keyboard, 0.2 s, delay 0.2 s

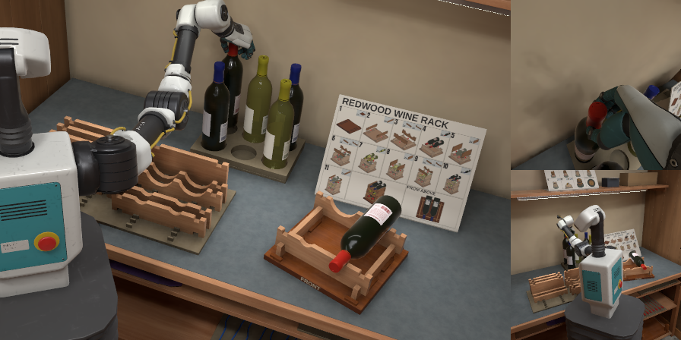R 24 949 1817, -16 89 42, 93 0 37, 22, tips 15 32 123, 25 68 125, 5 70 125, -12 77 122, -28 79 109. Base. Camera 1262, 6 61 79, 100 -10 0

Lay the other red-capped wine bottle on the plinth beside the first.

> a6 r8 w1 q1 x15
